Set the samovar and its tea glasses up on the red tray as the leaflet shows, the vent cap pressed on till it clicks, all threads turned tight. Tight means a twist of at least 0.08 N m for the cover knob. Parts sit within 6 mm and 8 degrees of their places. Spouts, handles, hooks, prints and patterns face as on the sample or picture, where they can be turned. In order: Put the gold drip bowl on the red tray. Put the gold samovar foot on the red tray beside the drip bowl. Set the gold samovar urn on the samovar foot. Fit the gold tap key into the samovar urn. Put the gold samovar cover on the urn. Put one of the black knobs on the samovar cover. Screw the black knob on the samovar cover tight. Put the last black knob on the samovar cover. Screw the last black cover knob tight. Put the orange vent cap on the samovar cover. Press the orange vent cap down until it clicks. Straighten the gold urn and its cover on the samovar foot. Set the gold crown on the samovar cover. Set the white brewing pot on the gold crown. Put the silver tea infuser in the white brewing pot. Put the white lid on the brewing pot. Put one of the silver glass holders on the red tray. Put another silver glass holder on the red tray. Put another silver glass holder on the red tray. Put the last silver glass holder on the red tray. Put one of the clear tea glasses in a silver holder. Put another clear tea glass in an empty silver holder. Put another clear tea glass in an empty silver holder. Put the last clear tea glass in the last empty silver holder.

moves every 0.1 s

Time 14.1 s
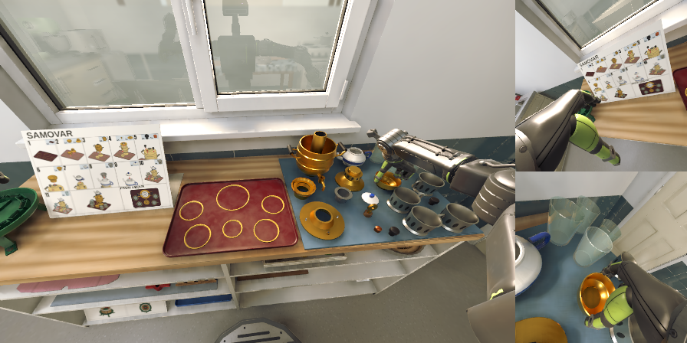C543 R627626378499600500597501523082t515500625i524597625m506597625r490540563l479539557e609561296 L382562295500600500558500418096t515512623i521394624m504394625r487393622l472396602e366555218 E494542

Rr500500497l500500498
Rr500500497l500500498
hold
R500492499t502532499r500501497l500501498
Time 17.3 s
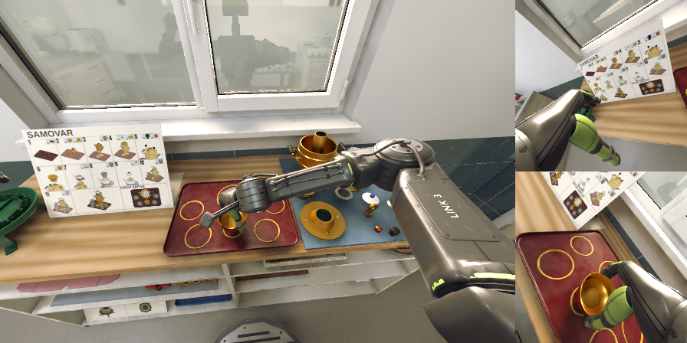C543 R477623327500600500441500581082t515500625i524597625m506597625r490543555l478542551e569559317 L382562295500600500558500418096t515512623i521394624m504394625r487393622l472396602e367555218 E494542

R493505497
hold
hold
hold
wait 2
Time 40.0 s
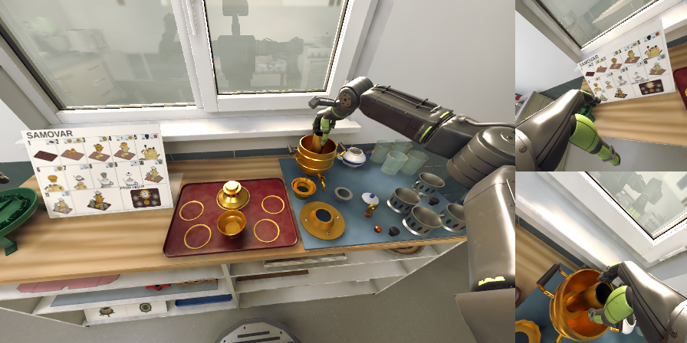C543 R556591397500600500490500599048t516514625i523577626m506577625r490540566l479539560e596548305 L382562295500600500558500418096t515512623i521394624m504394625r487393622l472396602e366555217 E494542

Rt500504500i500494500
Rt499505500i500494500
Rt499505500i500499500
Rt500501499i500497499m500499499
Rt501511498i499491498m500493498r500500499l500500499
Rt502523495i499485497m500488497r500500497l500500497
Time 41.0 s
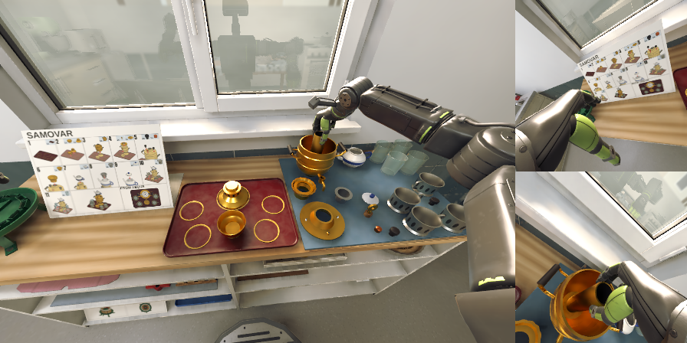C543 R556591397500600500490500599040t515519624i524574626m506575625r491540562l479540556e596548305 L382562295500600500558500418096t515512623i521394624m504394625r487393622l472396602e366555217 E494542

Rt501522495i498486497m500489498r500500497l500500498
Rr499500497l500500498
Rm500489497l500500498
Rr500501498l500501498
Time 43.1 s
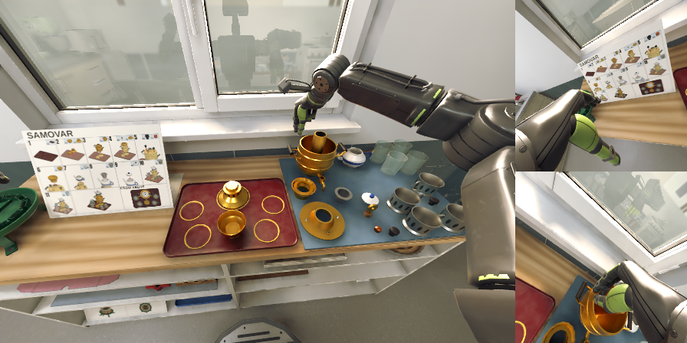C543 R533578386500600500490500599000t515541625i524553626m506554626r490540566l479539559e590539307 L382563295500600500558500418096t515512623i521394624m504394625r487393622l472396602e367555217 E494542

Rt501514494i498492497m499493496r500500498l500501499
Rt503525489i497487495m499488494r500500497l501500497
Rt504526487i496486494m499487493r500500497l501500497
Rt502517493i497491496m499492496r500500497l501501497
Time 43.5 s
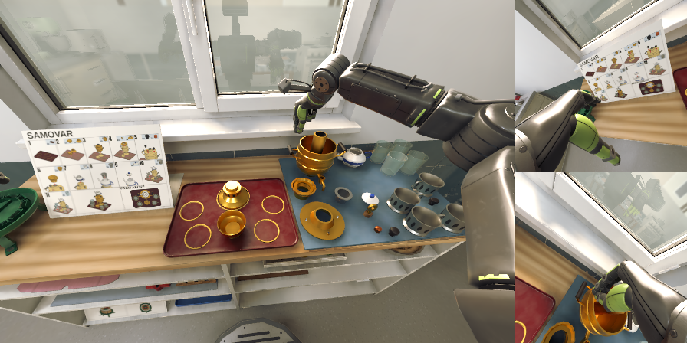C543 R533578386500600500490500599000t516546623i524551625m507551624r490540563l479539557e590539307 L382562295500600500558500418096t515512623i521394624m504394625r487393622l472396602e366555217 E494542

Rt501507497i498496498m498497499r500500497l501501497
Rt500499500i500499500m498500501r500500497
Ri500499500r500500497l500500498
Rr500501498l500501499
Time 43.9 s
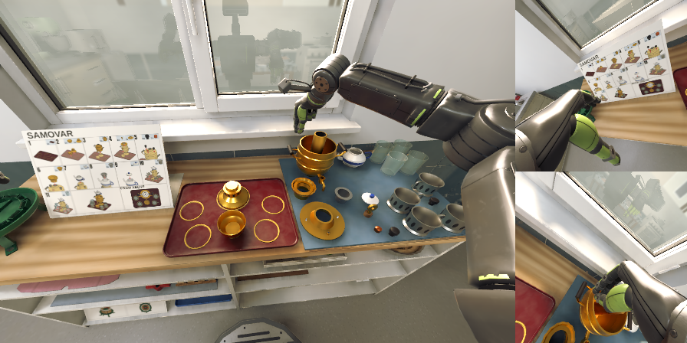C543 R533578386500600500490500599000t515544623i524552626m505552625r490540559l479540554e590539307 L382562295500600500558500418096t515512623i521394624m504394625r487393622l472396602e367555217 E494542

Rt501501499m500500499l500501500
Rr500501501l500500501
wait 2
R507500502t501499501i500501500m501502501
R514500505t500484503i501511502m501515503r500500502l500500502
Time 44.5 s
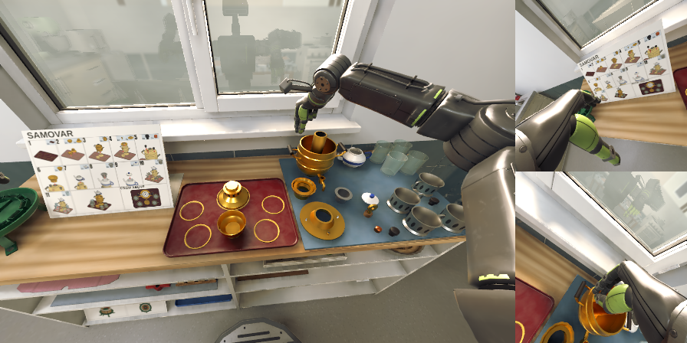C543 R535578387500600500490500599000t515542623i524553626m506553625r490541560l479540554e590539307 L382563295500600500558500418096t515512623i521394624m504394625r487393622l472396602e367555217 E494542

R518500506t500467502i502531501m501526502r499500503l500499504
R517500506t500463500i502533500m500533500r499500504l500499504
R517500506i499521499r500500502l501499503
R516500506t500489499i498512498m500513498r500500502
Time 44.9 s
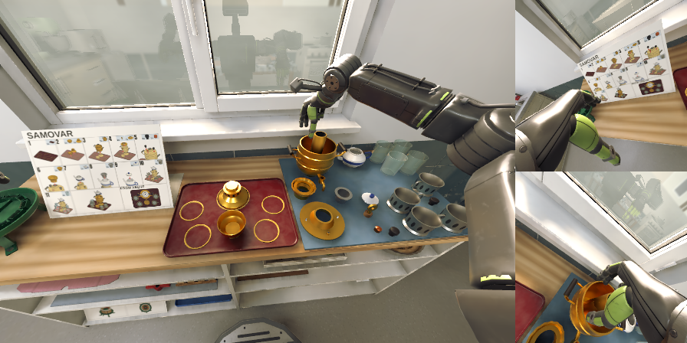C543 R541578390500600500490500599067t515505625i525586627m506588626r490541564l479539559e592541307 L382562295500600500558500418096t515512623i521394624m504394625r487393622l472396602e366555217 E494542

R516500505
R517500505r500499501
R517501506r500499501
R517501506
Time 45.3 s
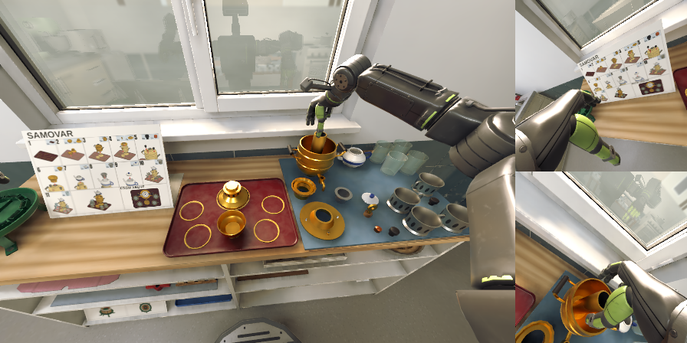C543 R548579393500600500490500599072t515504625i524590625m506590625r490540566l479539559e594542306 L382562295500600500558500418096t515512623i521394624m504394625r487393622l472396602e366555217 E494542

R516500506
R516500506
R515501506
R514503504
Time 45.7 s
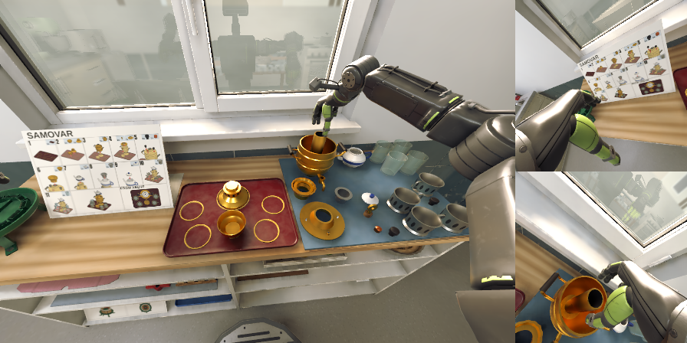C543 R554580396499600500490500599072t515504625i524590625m506590625r490540566l479539559e594543306 L382562295500600500558500418096t515512623i521394624m504394625r487393622l472396602e366555217 E494542

R509502502
Re500496499
hold
hold
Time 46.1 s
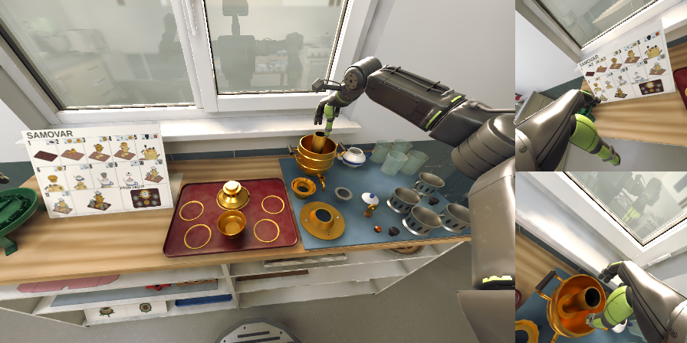C543 R556580397499600500490500599072t515504625i524590625m506590625r490540566l479539559e595543306 L382562295500600500558500418096t515512623i521394624m504394625r487393622l472396602e366555217 E494542

hold
hold
hold
R500507499t500504500i500495500m500495500
R500515499
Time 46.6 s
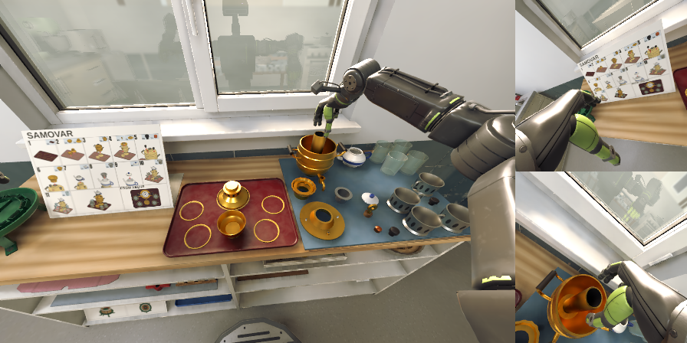C543 R556582397500600500490500599067t515506625i524588625m506588625r490540566l479539559e595543306 L382562295500600500558500418096t515512623i521394624m504394625r487393622l472396602e366555217 E494542

R501520498t500504500i500495500m500495500
R501519498t500504500i500495500m500495500
R500515499t500504500i500495500m500495500
R500511499t500504500i500495500m500495500
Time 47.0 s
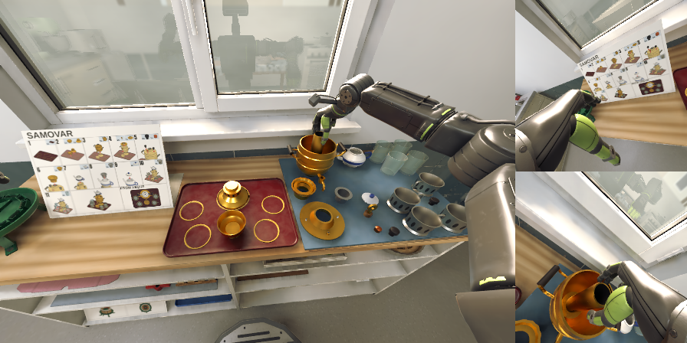C543 R555590397500600500490500599056t515510625i524581625m506582625r490540566l479539559e596547306 L382562295500600500558500418096t515512623i521394624m504394625r487393622l472396602e366555217 E494542

R500505499t500504500i500495500m500495500
R501501499t500504500i500495500m500495500
Rt500504500i500495500m500495500
Rt500504500i500495500m501500500
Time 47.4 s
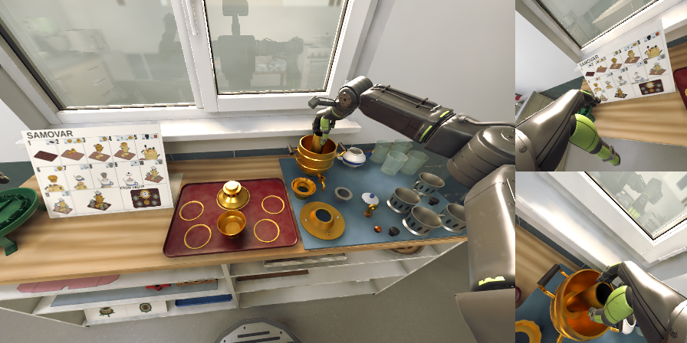C543 R555591397499600500490500599046t515515625i524576626m506577625r490540566l479539559e596548306 L382562295500600500558500418096t515512623i521394624m504394625r487393622l472396602e366555217 E494542

Rt500504500i500495500m500501500
Rt500504500i499500500
Rt500505500i500501500
Rt500506499i499495499m500497499
Rt501517497i499487498m500491498r500500498l500501498
Rt502527492i498482496m500485496r500500497l500500497
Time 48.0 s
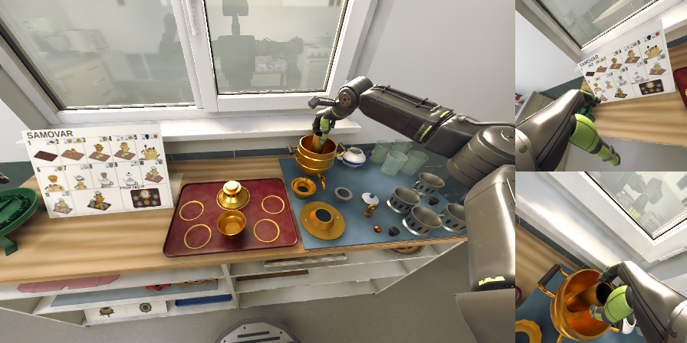C543 R555591397499600500490500599041t515519624i524574626m506576625r490540565l479539558e596548306 L382562295500600500558500418096t515512623i521394624m504394625r487393622l472396602e366555217 E494542

Rt502530491i498482496m499485496r500500497
Rt502531491i498481496m499485496r500500497l501500498
Rr500500497l501501498
Rt502523494i498485497m500488497l501501498
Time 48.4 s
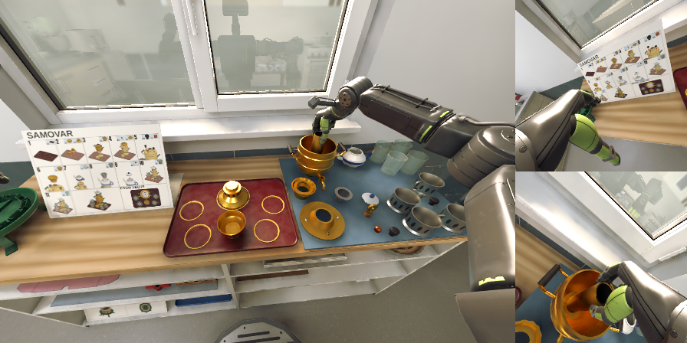C543 R555591397499600500490500599039t515520624i524573626m506576625r490540561l479540555e596548306 L382562295500600500558500418096t515512623i521394624m504394625r487393622l472396602e366555217 E494542

Rt502522495i498486497m500489498r500500497l500500498
R502498499l500500498
R502496499r500501497l500500498
R501494499
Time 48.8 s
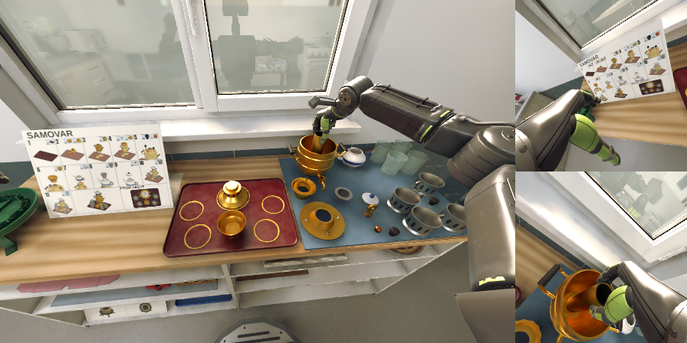C543 R556591397500600500490500599040t515519625i524573626m506575626r490541558l479540553e596548305 L382562295500600500558500418096t515512623i521394624m504394625r487393622l472396602e366555217 E494542

R501492499t502524494m500489497l500501499
R500491499501500500500t502528492i498484496m500488496r500501499l500501499
R500489499t502531491i498483496m500486496
Rt502532490i498482495m500485495r500501499l500501499
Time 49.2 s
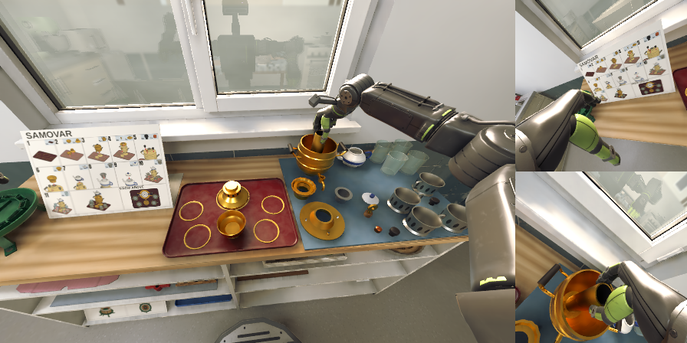C543 R556589396500600500490500599040t515519625i524573626m506575626r490542557l478541551e596547305 L382562294500600500558500418096t515512623i521394624m504394625r487393622l472396602e366555217 E494542

Rr499501499
Rr499502499
R500491499 L500499499
hold
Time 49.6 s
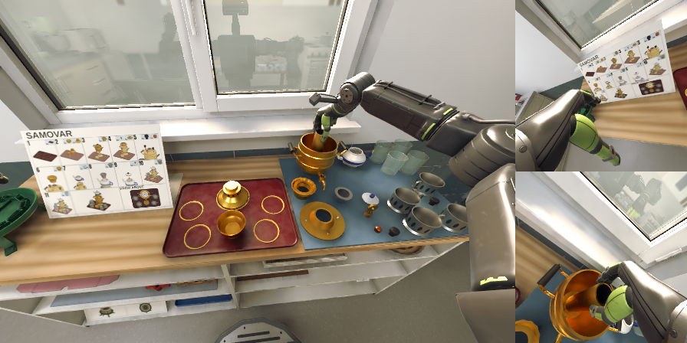C543 R556588396500600501490499599039t515519625i524573626m506575626r490543556l478542551e596547305 L382562294500600500558500418096t515512623i521394624m504394625r487393622l472396602e366555217 E494542

R499493498
hold
R500494498
R500485498
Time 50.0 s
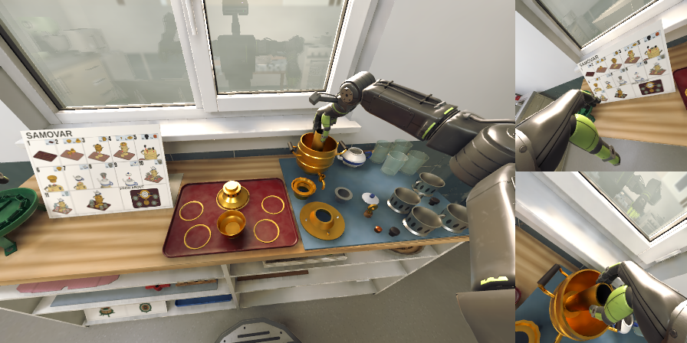C543 R556588396500600501490499599039t515519625i524572626m506575626r490543556l478542551e596546305 L382562294500600500558500418096t515512623i521394624m504394625r487393622l472396602e366555217 E494542

R497475497
R486469493
R474471488
R464478483e490486503
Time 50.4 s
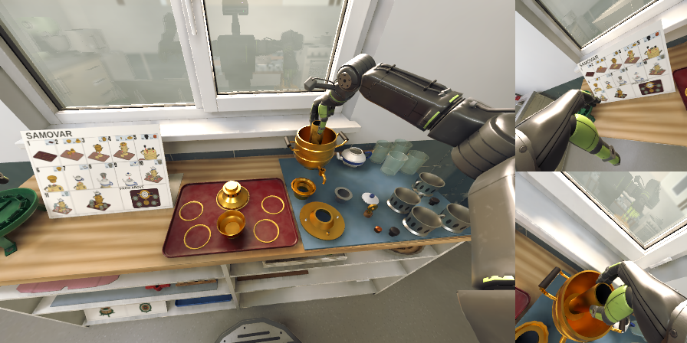C543 R550579394500600501490499599039t515519625i524572626m506575626r490543556l478542551e594542305 L382562294500600500558500418096t515512623i521394624m504394625r487393622l472396602e366555217 E494542

R460486481e489489504
R458491480e487490505
R459491481e485491506
R460490481e484491506
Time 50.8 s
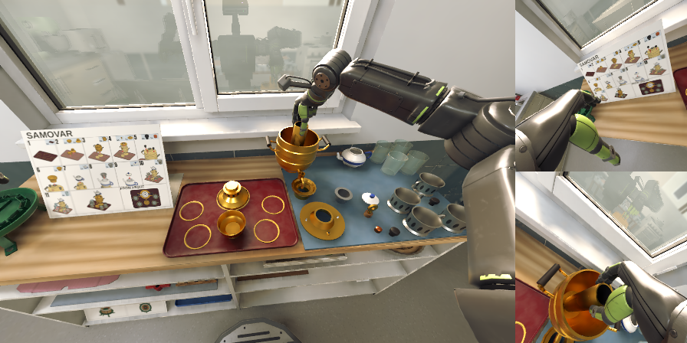C543 R530575385500600501490499599039t515519625i524572626m506575626r490543556l478542551e590538307 L382562295500600500558500418096t515512623i521394624m504394625r487393622l472396602e366555217 E494542

R460490481e482491506
R459490480e480490506
R459491480e477491507
R460491481e476491506
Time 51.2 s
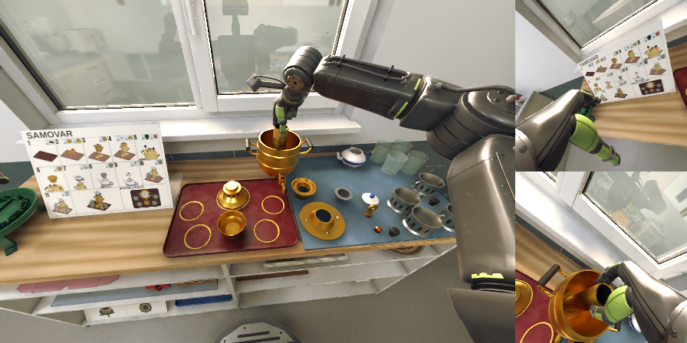C543 R513573376500600500490500599039t515519625i524572626m506575626r490543556l478542551e582535310 L382563294500600500558500418096t515512623i521394624m504394625r487393622l472396602e367555217 E494542

R460491481e474491506
R460490481e472492506
R460490481e470491505
R460490480e468491504
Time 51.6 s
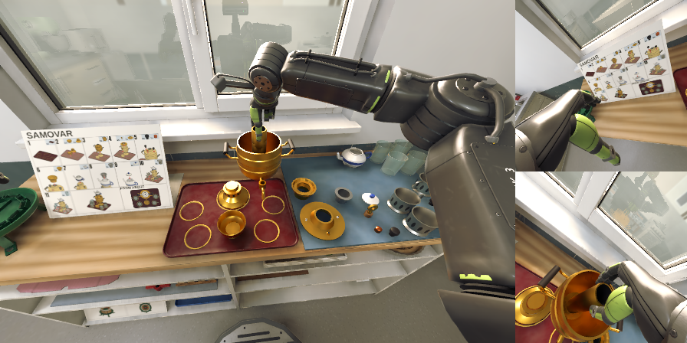C543 R495571368500600500489500599039t515519625i524572626m506575626r490543556l478542551e570531312 L382562295500600500558500418096t515512623i521394624m504394625r487393622l472396602e367555217 E494542

R460491480e468491502
R460490481e467492501
R462492482e467493500
R470498485e473497500
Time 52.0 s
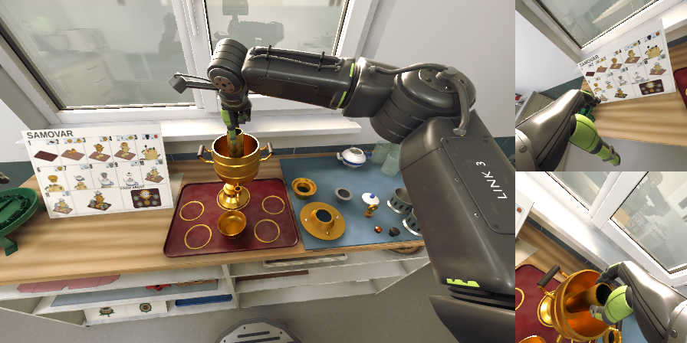C543 R478570360500600500489500599039t515519625i524572626m506575626r490543556l478542551e557528312 L382563295500600500558500418096t515512623i521394624m504394625r487393622l472396602e367555217 E494542

R481504489e482501500
R492503494e491502500
Re496500500
hold
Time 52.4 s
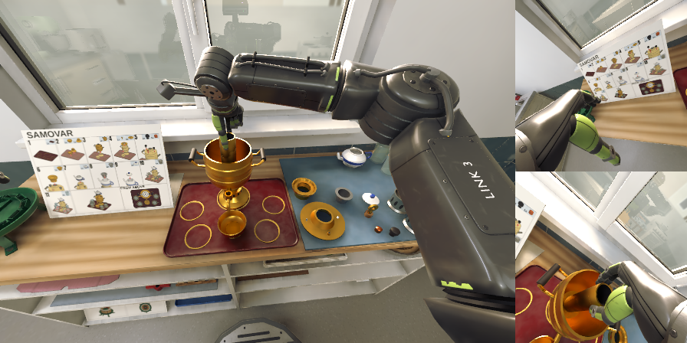C543 R474572358500600500490500599039t515519625i524572626m506575626r490543556l478542551e552529312 L382562295500600500558500418096t515512623i521394624m504394625r487393622l472396602e367555217 E494542

Rt504532490
hold
hold
hold
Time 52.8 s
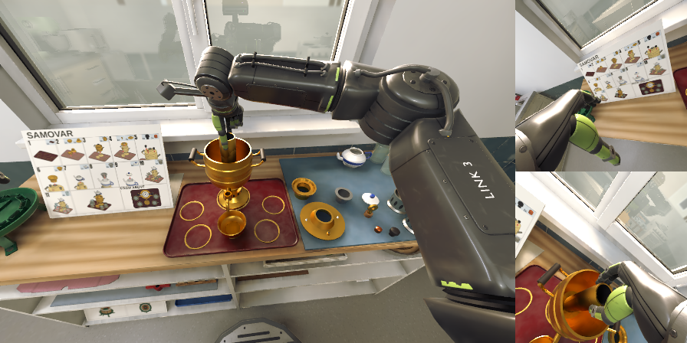C543 R474572358500600500489500599039t516519625i524572626m506575626r490543556l478542551e552529313 L382563295500600500558500418096t515512623i521394624m504394625r487393622l472396602e367555217 E494542

hold
hold
hold
hold
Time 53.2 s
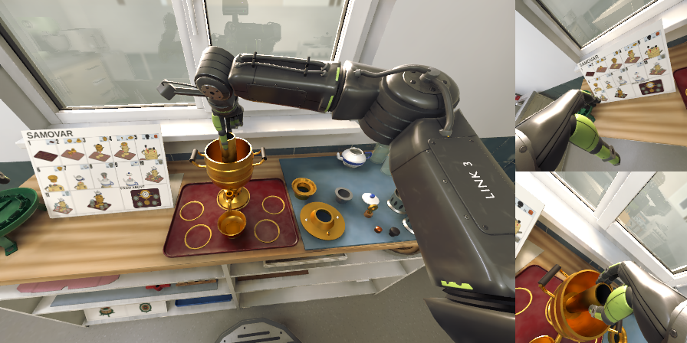C543 R474572358500600500489500599039t516519625i524572626m506575625r490543556l478542551e552529313 L382563295500600500558500418096t515512623i521394624m504394625r487393622l472396602e367555217 E494542

hold
hold
hold
hold
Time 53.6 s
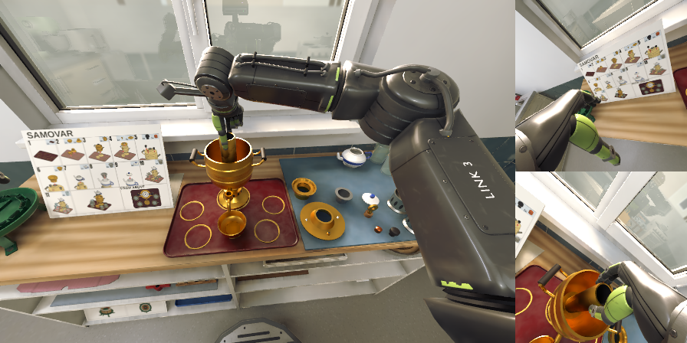C543 R474572358500600500489500599039t516519625i524572626m506575625r490543556l478542551e552529313 L382563295500600500558500418096t515512623i521394624m504394625r487393622l472396602e367555217 E494542

hold
hold
hold
R502497500501499500500
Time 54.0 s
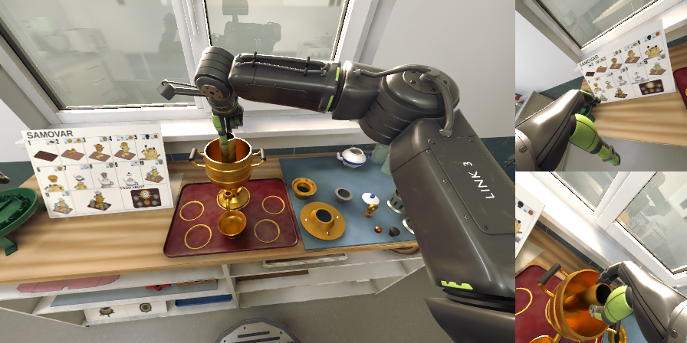C543 R474572359500600500489500599039t516519625i524572626m506575625r490543556l478542551e552529313 L382563295500600500558500418096t515512623i521394624m504394625r487393622l472396602e367555217 E494542

R502500501501498500500
R502501501500498500500t502532490
R501501499
R501500499
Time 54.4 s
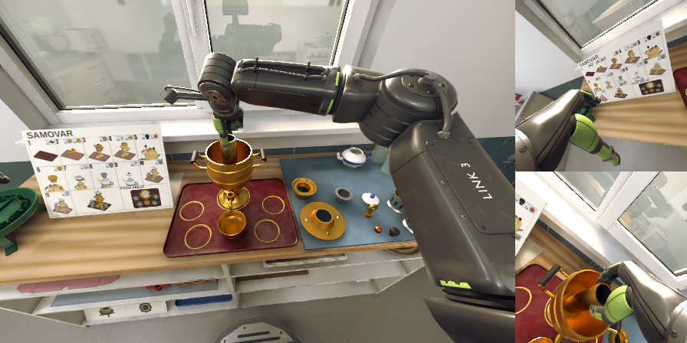C543 R474574359500600500487500599039t516519625i524572626m506575625r490543556l478542551e553530313 L382563295500600500558500418096t515512623i521394624m504394625r487393622l472396602e367555217 E494542

R501501498
R501501498
R501501499
R501500499
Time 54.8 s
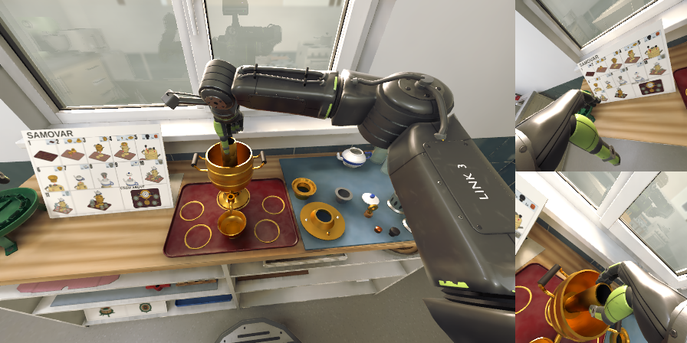C543 R475576359500600500487500599039t516519625i524572626m506575625r490543556l478542551e553531313 L382563295500600500558500418096t515512623i521394624m504394625r487393622l472396602e367555217 E494542

R501500499
R501501498
hold
R502498498
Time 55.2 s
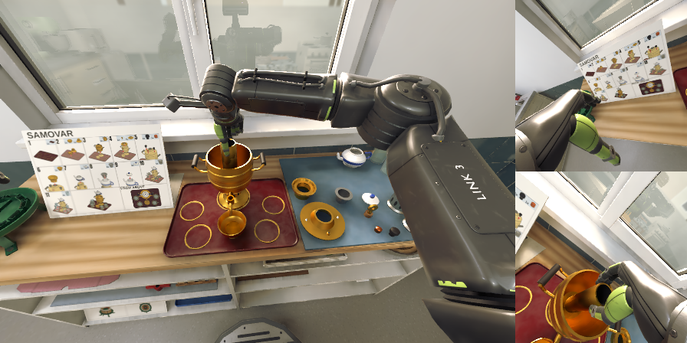C543 R474578359500600501487499599039t516519625i524572626m506575625r490543556l478542551e553532314 L382563295500600500558500418096t515512623i521394624m504394625r487393622l472396602e367555217 E494542

R502498499
hold
hold
R501500499t500517497i499491499m500492498
Rt499500500i500499500m500499500
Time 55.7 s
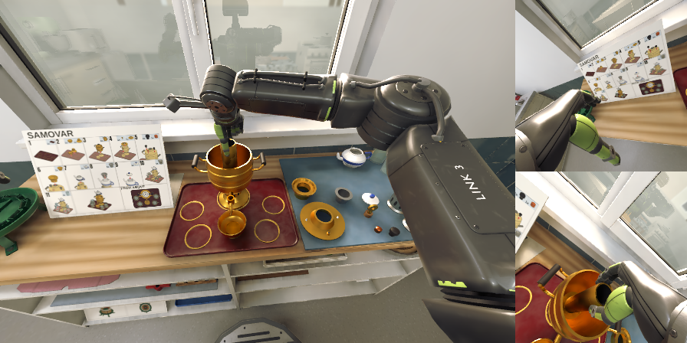C543 R474578359500600501487499599040t516519625i524573626m506575626r490543556l478542551e553532314 L382563295500600500558500418096t515512623i521394624m504394625r487393622l472396602e367555217 E494542

R502499499t500498500i500502500m500502500
R502499499500499500500t500497500i500504500m500504500
R502498499t500491499i499511499m500510499r500499502l500499501
R501495499499499500500t499488499i499513499m500510500r501496504l501497503
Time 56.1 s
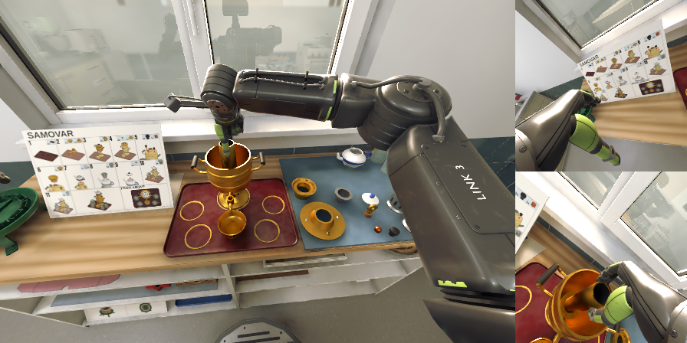C543 R475577360500600500486500599055t516512624i524581625m506583625r490542557l478541551e553532314 L382563295500600500558500418096t515512623i521394624m504394625r487393622l472396602e367555218 E494542

R500489498t499493500i499509500m500505500r500499505l500499504
R500484498t500498500i500502500r500499503l501499503
R501481499t500502500r500501504l500501504
R502482499l501499504e497490496
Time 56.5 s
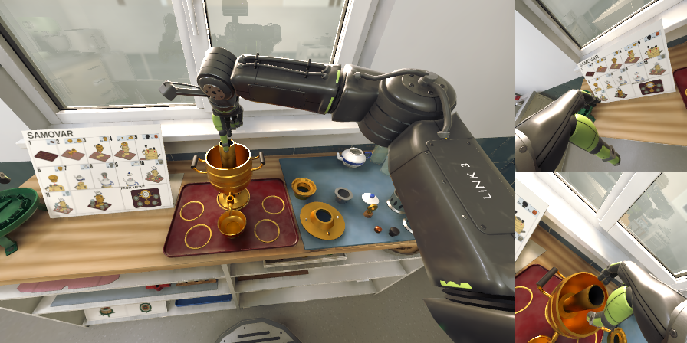C543 R474571359500600500486500599063t515508624i524586625m506586625r490541562l478540557e553530313 L382563295500600500558500418096t515512623i521394624m504394625r487393622l472396602e367555218 E494542

R501488499m501500500r500501503l501499504
R501495499r500500502
Rl500500501
Rr500499501
Rr500499501
hold
Ri500501500m500499500
